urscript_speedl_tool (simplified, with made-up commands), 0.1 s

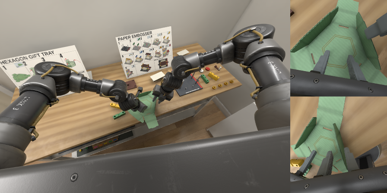R 74 610 350, -28 96 2, 94 28 -22, 29. L -16 649 339, 32 87 38, 76 0 -65, 44. Base. Camera 679, 0 85 53, 100 0 0

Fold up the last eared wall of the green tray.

right: speedl(in_tool([0.022, -0.032, -0.001, 0.01, -0.19, 0.24]), a=5)
right: rq_move(154)
left: speedl(in_tool([0.031, -0.002, -0.095, 0.00, -0.08, 0.30]), a=5)
left: rq_move(245)
set_base([0.000, 0.000, 0.00])
